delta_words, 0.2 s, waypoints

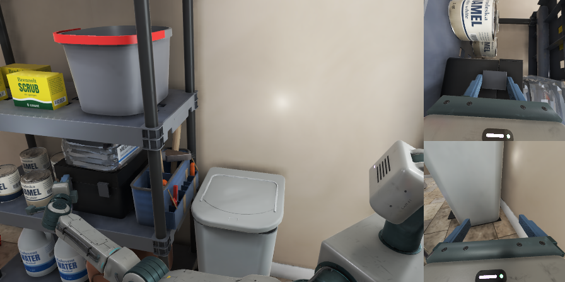R 492 1039 950, -86 27 44, 45 -4 89, 110. L -526 623 964, -26 9 96, 2 -99 10, 54. Camera 1297, 0 42 91, 100 0 0

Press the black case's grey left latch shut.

L up 2 near 16 tipaway 0 open 40
